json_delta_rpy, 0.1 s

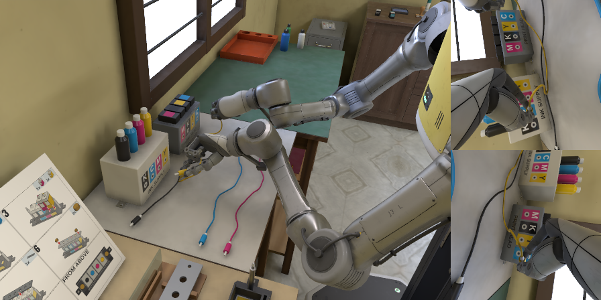R 666 -261 89, 53 -63 -57, 76 65 0, 1, tips 16 38 134, 17 62 136, 7 49 68, -11 47 60. L 685 38 83, 66 49 -57, -59 81 1, 0, tips 17 -39 134, 17 -62 135, 7 -48 68, -11 -46 60. Base. Camera 451 813 727, 14 -80 -58, -98 -20 4

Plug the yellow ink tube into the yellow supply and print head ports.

{"right": {"position": {"x": 4.0, "y": 7.8, "z": -3.0}, "rotation": {"roll": -0.1, "pitch": -0.2, "yaw": 6.8}, "grip": 0.00}, "left": {"position": {"x": 3.8, "y": -12.2, "z": -2.6}, "rotation": {"roll": 0.1, "pitch": -0.2, "yaw": -6.1}, "thumb": {"thumb_x": 0.0, "thumb_y": -0.9, "thumb_z": 0.1}}}
